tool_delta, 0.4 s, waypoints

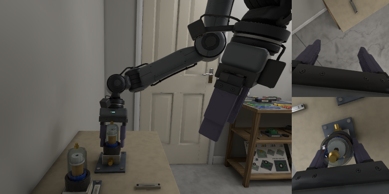R -106 276 560, 0 94 -34, -100 0 0, 57. L 129 91 279, -20 97 15, 61 0 79, 94. Base. Camera 344, 1 19 98, 100 -4 0

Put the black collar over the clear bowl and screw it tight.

R502495500473500575492 L500500500501500501500 B500500500
